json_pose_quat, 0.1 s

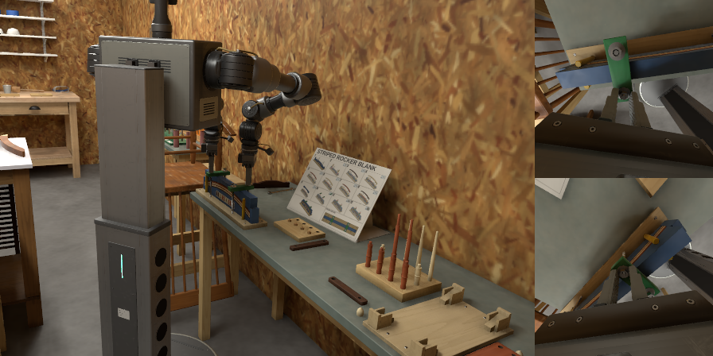R 407 -162 150, 0 0 -100, -95 -32 0, 20. L 493 62 150, -1 0 -100, -86 -51 1, 20. Base. Camera -1223 -903 667, 89 36 -27, 39 -92 5
{"right": {"position": [0.407, -0.162, 0.150], "rotation": [0.001, 0.813, -0.583, -0.001], "gripper": 0.020}, "left": {"position": [0.493, 0.062, 0.150], "rotation": [0.001, 0.870, -0.493, -0.004], "gripper": 0.020}, "base": [0.000, 0.000, 0.000]}

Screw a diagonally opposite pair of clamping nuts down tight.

{"right": {"rotation": [0.001, 0.936, -0.352, -0.001]}, "left": {"rotation": [0.000, 0.968, -0.250, 0.000]}}
